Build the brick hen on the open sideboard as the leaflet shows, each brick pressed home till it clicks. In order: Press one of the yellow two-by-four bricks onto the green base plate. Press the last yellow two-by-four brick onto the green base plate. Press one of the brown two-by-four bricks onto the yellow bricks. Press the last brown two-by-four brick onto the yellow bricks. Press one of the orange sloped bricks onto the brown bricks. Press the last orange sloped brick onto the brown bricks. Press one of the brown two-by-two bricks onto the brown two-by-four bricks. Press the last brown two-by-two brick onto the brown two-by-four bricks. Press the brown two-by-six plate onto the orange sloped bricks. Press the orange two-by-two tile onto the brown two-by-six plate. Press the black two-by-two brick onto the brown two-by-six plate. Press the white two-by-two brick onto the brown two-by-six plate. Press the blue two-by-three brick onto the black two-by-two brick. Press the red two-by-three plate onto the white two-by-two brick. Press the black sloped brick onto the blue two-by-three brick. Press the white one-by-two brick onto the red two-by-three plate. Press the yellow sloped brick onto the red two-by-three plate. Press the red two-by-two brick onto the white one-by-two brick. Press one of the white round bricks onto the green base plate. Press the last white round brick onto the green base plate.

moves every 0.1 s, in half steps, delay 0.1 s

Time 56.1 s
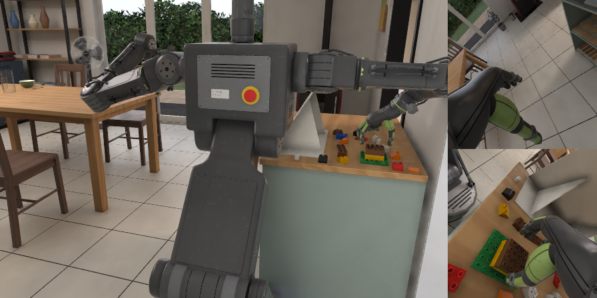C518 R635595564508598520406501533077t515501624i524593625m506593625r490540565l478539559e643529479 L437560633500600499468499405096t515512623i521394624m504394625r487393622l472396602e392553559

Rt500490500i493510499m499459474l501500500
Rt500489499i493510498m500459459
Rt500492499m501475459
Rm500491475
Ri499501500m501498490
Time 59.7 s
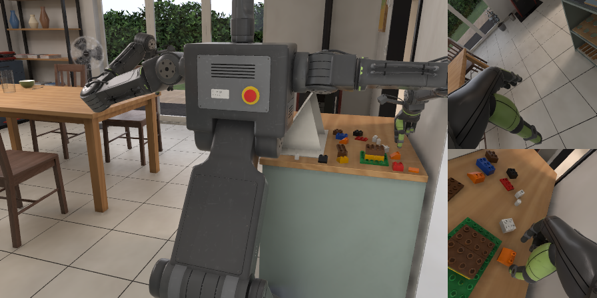C518 R659597571500600501526499596031t515515624i515579625m506544574r490540566l479539560e642528475 L437560633500600499468499405096t515512623i521394624m504394625r487393622l472396602e392553559

R500548497
R500538497
R499522499
hold
hold
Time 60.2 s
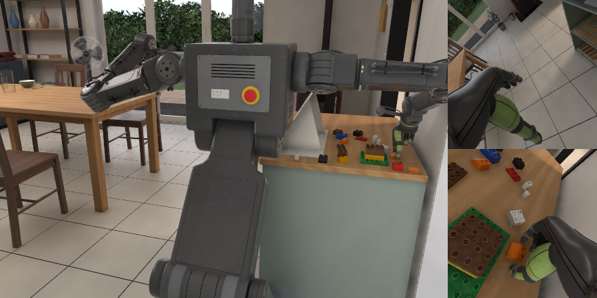C518 R659608571500600499526501596031t515515624i515579625m506544574r490540566l479539560e643529478 L437560633500600499468499405096t515512623i521394624m504394625r487393622l472396602e392553559

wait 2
Rt500507500i500494500
Rt500513500i500488500
Rt500513500i500488500
Rt500512500i501488500
Rt500504499i501494499
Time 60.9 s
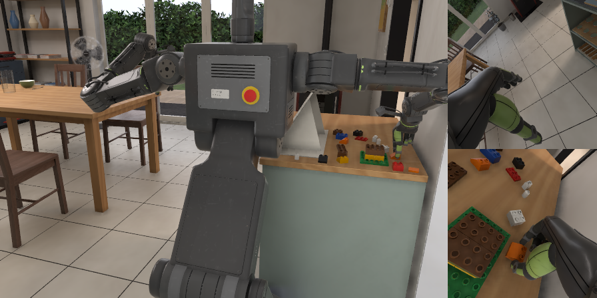C518 R659608571500600499526501596016t515525625i515570626m506544574r490540566l479539560e643529478 L437560633500600499468499405096t515512623i521394624m504394625r487393622l472396602e392553559

Rt501512496i502487496m500500497r500500497l500501498
Rt502520493i503480493l501500497
Rt502521493m500500497r500500497l501501497
Rt502522493i503479493m500500497r500500497l501501497
Rm500500497r500500497
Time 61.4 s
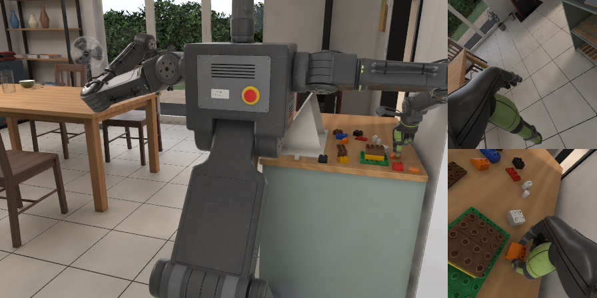C518 R659608571500600499526501596014t515527624i516567625m506544571r490540563l479539557e643529478 L437560633500600499468499405096t515512623i521394624m504394625r487393622l472396602e392553559

Rm500500497r500500497l500500498
Ri502479493m500500497r500500497l500500498
hold
R500494500m500500497r500501497l500501498
R500476500500502500500
